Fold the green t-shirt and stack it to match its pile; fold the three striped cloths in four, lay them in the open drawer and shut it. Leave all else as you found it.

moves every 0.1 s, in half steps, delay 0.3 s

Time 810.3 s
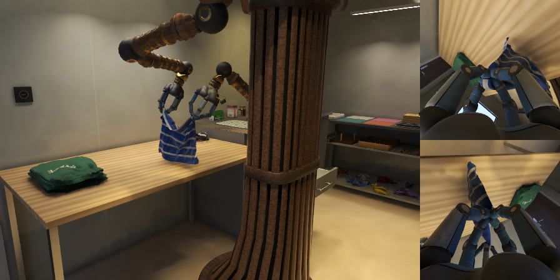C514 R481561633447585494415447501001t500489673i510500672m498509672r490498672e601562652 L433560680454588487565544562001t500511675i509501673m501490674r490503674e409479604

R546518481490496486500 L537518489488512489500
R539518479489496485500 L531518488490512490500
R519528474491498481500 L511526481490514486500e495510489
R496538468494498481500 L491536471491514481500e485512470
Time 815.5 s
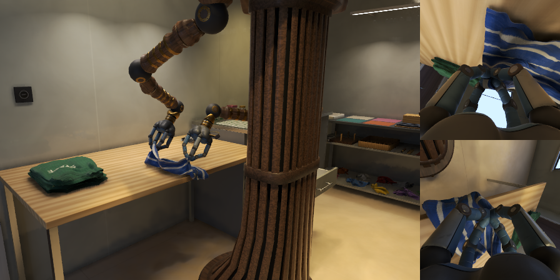C514 R475610610456578455411456510001t500489673i510500672m498509672r490498672e607560657 L422610658456578455575559529001t500511675i509501673m502490674r490503674e419502604

R521520519491500509500 L521520519493500510500
R521520519491500509500 L521520519494502508500
R521520519493500507500e523486523 L519518518493502507500
R521520519493500507500 L518518520494500508500
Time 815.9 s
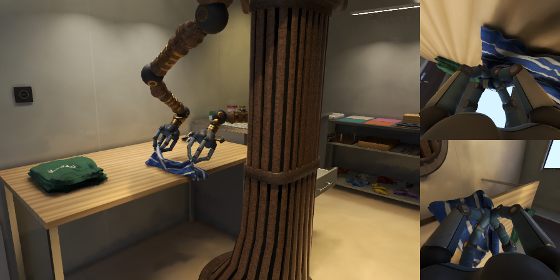C514 R480615615451571450414450514001t500489673i510500672m498509672r490498672e616557662 L426614663451571449571566524001t500511675i509501673m502490674r490503674e431506615

R519520518491500509500 L519520518494500508500
R517518517491500509500 L517518517493502507500
R513512509 L511510508497502505500
L504502501
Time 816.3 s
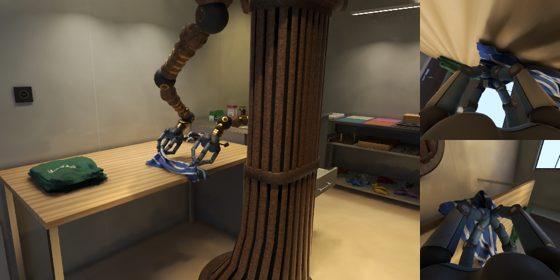C514 R484619619447565446417446517001t500489673i510500672m498509672r490498672e622554666 L430619668447564445567572520001t500511675i509501673m502490674r490503674e445511624

hold
hold
hold
hold
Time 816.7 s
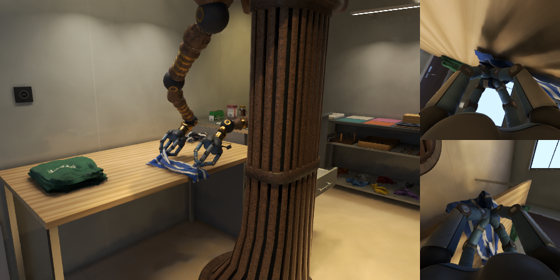C514 R486621622445561444419444519001t500489673i510500672m498509672r490498672e625552668 L432621670445561443564574518001t500511675i509501673m501490674r490503674e455514628

R509500501 L498498503501500498500
R515500503503500500500 L493500507
R517500504504500498500 L490500507501500498500
R517502507502500497500 L488500506504500498500
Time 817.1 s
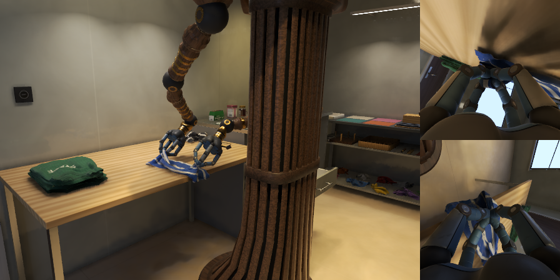C514 R486621621445562444419444518001t500489673i510500672m498509672r490498672e625552668 L432621670445562444565574518001t500511675i509501673m501490674r490503674e455514628

R515502506 L488500506504500498500
R515500503501500498500 L489500505
L493500503
hold
